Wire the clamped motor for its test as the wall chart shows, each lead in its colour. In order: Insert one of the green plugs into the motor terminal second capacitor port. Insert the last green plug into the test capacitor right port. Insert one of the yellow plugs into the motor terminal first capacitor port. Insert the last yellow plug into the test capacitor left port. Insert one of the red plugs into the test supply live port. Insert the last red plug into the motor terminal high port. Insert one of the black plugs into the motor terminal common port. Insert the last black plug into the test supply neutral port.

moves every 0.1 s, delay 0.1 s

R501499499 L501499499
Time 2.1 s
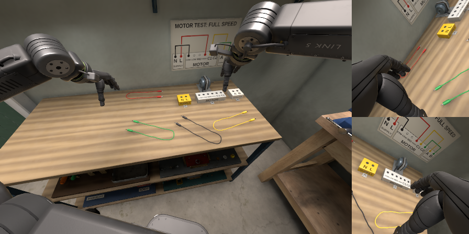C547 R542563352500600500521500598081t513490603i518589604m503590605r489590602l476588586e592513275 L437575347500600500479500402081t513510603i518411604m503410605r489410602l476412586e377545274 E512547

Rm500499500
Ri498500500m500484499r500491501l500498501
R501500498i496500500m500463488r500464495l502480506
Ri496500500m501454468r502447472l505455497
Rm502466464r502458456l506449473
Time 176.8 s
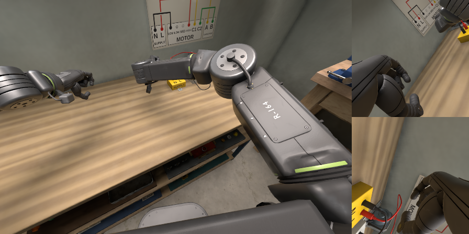C550 R484583396568541561433500575014t514521590i514558591m505536563r492534556l482533550e532542316 L424573342505592539489539409014t514479590i515442592m505463563r492467555l482467550e372540244 E492550

R508492493499500507500e512488501
R515486489497501513500e524477500
R521480484495501518500
R527475478493501525500
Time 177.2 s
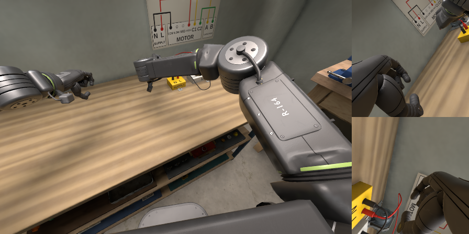C550 R486580394565547560434496575014t514521590i514558591m505536563r492534556l482533550e536538316 L424573342505592539489539409014t514479590i515442592m505463563r492467555l482467550e372540244 E492550

R532470474491502530500
R536467471491502533500
R537465470490502534500
R538465469490502535500
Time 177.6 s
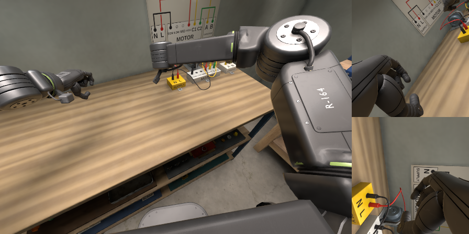C550 R495572386546571554439482577014t514521590i514558591m505536563r492534556l482533550e555530316 L424573342505592539488539409014t514479590i515442592m505463563r492467555l482467550e372540244 E492550

R538465469490502535500t499497500i499503500
R538466469490502535500t499491500i499509500
R538467470491502534500t498491500i499509500
R535470473491502531500t499494500
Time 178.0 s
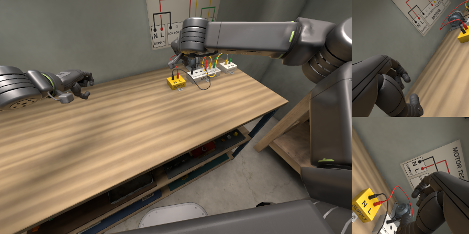C550 R506562376516588545450468581023t513515591i513564591m505537563r492534556l482533550e578528310 L423573342505592539488539409014t514479590i515442592m505463563r492467555l482467550e372540244 E492550

R530474477492502527500
R523480482494501521500
R516486487496501515500
R510492492
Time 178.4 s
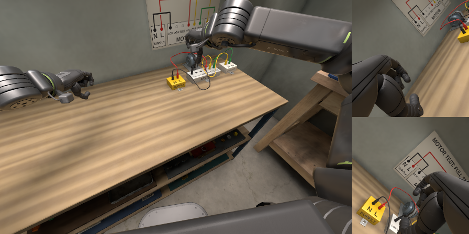C550 R514554369490592537462462584028t513511591i513568591m505537563r492534556l482533550e595531301 L423573342505592539488539409014t514479590i515442592m505463563r492467555l482467550e372540244 E492550

R505496496499500504500
hold
hold
hold
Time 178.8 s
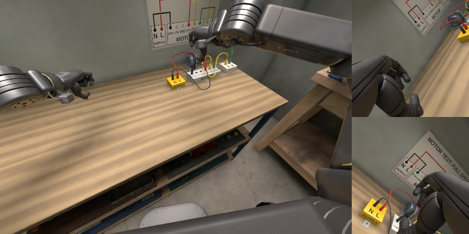C550 R515552367485592536464461585028t513511591i513568591m505537563r492534556l482533550e598532299 L423573342505592539489539409014t514479590i515442592m505463563r492467555l482467550e372540244 E492550

hold
R500500499
hold
hold
